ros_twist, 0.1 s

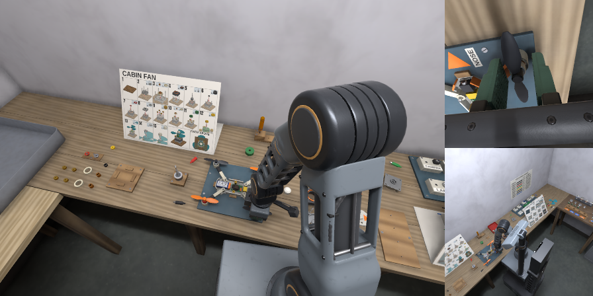R 306 100 46, 0 0 -100, -100 9 0, 31. Base. Head 8 52. Camera 14 177 748, 61 9 -79, 14 -99 0

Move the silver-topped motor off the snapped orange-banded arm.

twist: {linear: {x: 0.000, y: 0.000, z: 0.000}, angular: {x: 0.00, y: 0.00, z: 0.00}}
gripper: {position: 0.031}
cmd_vel: {linear: {x: 0.000, y: 0.000}, angular: {z: 0.00}}
head: {pan: 0.00, tilt: 0.00}
